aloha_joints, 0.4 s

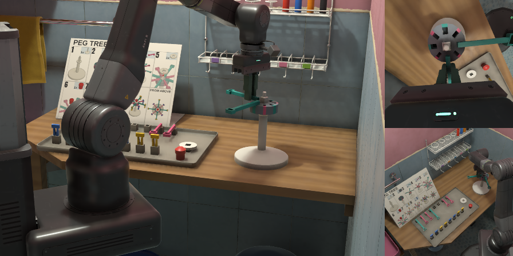R joints -24 35 76 0 69 99, 567 151 184, 0 0 -100, -97 -26 0, 9. Torso joints 421. Base. Camera -300 -1207 609, 43 85 -31, 90 -45 1
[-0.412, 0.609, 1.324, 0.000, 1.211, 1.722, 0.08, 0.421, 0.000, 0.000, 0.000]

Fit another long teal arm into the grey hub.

[-0.413, 0.612, 1.323, 0.000, 1.211, 1.730, 0.22, 0.421, 0.000, 0.000, 0.000]
